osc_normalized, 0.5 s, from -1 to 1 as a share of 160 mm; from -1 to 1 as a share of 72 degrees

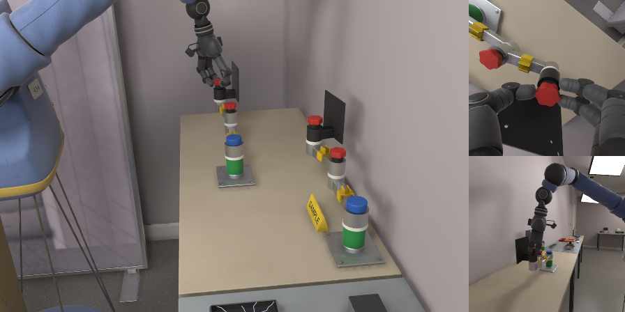R 684 216 207, 21 -3 -98, -37 92 -11, 34, tips 0 -28 158, 15 27 160, -15 29 160. Base. Camera 447 -1354 712, 16 88 -44, 98 -19 -3

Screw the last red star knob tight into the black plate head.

[-0.002, -0.011, -0.005, 0.074, -0.011, -0.378, 0.82, 0.000, 0.056, -0.026, 0.000, -0.049, -0.017, 0.000, -0.031, -0.022, 0.000, 0.000, 0.000]
